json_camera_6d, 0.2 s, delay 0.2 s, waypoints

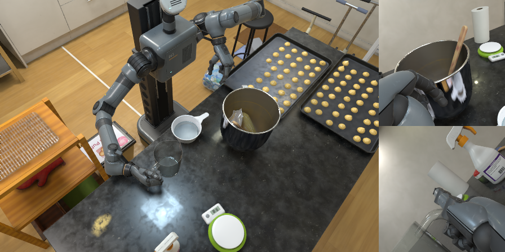R -104 180 1099, 93 -30 20, 36 78 -51, 0, tips 68 95 79, 25 51 76, 6 49 75, -14 49 75. L 121 -217 1166, -26 72 65, -72 -59 37, 35, tips 17 -11 124, 27 -81 125, 6 -44 74, -13 -40 67. Camera 1111, 2 -55 -83
{"right": {"position": [-0.104, 0.180, 1.099], "rotation": [0.002, -0.551, -0.834, 0.360, 0.779, -0.514], "gripper": 0.000, "thumb": [0.068, 0.095, 0.079], "index": [0.025, 0.051, 0.076], "middle": [0.006, 0.049, 0.075], "ring": [-0.014, 0.049, 0.075]}, "left": {"position": [0.121, -0.217, 1.166], "rotation": [-0.650, 0.367, -0.666, -0.716, -0.590, 0.374], "gripper": 0.035, "thumb": [0.017, -0.011, 0.124], "index": [0.027, -0.081, 0.125], "middle": [0.006, -0.044, 0.074], "ring": [-0.013, -0.040, 0.067]}}

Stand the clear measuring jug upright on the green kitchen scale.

{"right": {"position": [-0.104, 0.179, 1.095], "rotation": [0.012, -0.549, -0.836, 0.367, 0.780, -0.507], "gripper": 0.000, "thumb": [0.067, 0.095, 0.079], "index": [0.025, 0.050, 0.072], "middle": [0.006, 0.048, 0.072], "ring": [-0.014, 0.047, 0.072]}, "left": {"position": [0.121, -0.217, 1.165], "rotation": [-0.652, 0.368, -0.664, -0.714, -0.593, 0.372], "gripper": 0.035, "thumb": [0.016, -0.011, 0.124], "index": [0.027, -0.081, 0.125], "middle": [0.006, -0.044, 0.075], "ring": [-0.013, -0.040, 0.067]}}
